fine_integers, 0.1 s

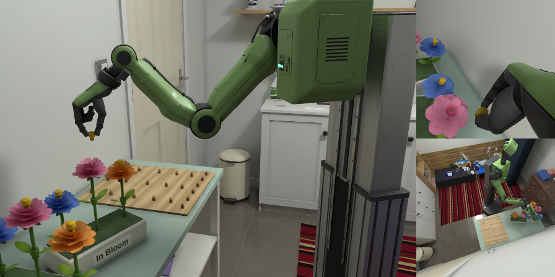R 640 -148 354, -1 0 -100, 100 2 -1, 5, tips 16 32 124, 16 59 125, 7 44 67, -10 42 59. Base. Camera 527 881 643, -19 -93 -30, -98 21 -1
63981,-14760,35375,-21951,-22449,84,511,1584,3168,12420,1561,5942,12540,659,4415,6700,-1015,4217,5906,0,0,0

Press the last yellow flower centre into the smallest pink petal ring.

63862,-14928,35422,-21956,-22457,12,0,1656,3764,12283,1633,5448,12405,652,4403,6761,-1014,4170,5943,-140,-3,185
